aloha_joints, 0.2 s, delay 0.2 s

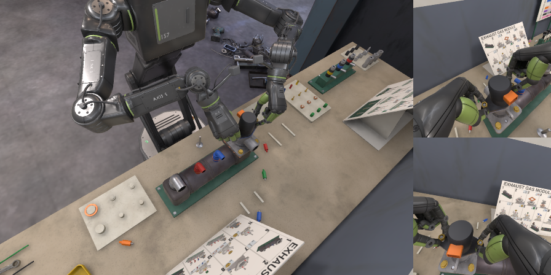R joints 71 34 -70 113 43 -79 94, 522 -41 214, 8 42 -90, 98 -22 -1, 2, tips 15 35 123, 16 59 125, 6 44 70, -10 40 62, -21 39 56. L joints 69 41 -65 105 64 -62 57, 522 59 211, -10 -42 -90, -97 23 0, 2, tips 15 -34 124, 16 -59 124, 7 -44 70, -10 -40 62, -21 -40 56. Torso joints 443. Base. Camera 769 -378 821, -40 35 -85, 58 81 6
[1.199, 0.711, -1.140, 1.840, 1.113, -1.083, 0.992, 0.02, 0.015, -0.034, 0.124, 0.016, -0.059, 0.124, 0.007, -0.044, 0.070, -0.010, -0.040, 0.062, -0.021, -0.040, 0.056, 1.243, 0.601, -1.224, 1.964, 0.751, -1.378, 1.646, 0.02, 0.015, 0.035, 0.123, 0.016, 0.059, 0.125, 0.006, 0.044, 0.070, -0.010, 0.040, 0.062, -0.021, 0.039, 0.056, 0.443, 0.000, 0.000, 0.000]

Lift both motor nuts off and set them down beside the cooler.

[1.180, 0.566, -1.175, 2.017, 0.609, -1.577, 1.832, 0.00, 0.016, -0.039, 0.123, 0.017, -0.055, 0.123, 0.007, -0.044, 0.066, -0.010, -0.040, 0.060, -0.021, -0.040, 0.053, 1.297, 0.672, -1.239, 1.696, 1.380, -0.991, 0.682, 0.00, 0.016, 0.039, 0.122, 0.016, 0.054, 0.123, 0.006, 0.044, 0.066, -0.010, 0.040, 0.058, -0.021, 0.040, 0.053, 0.443, 0.000, 0.000, 0.000]
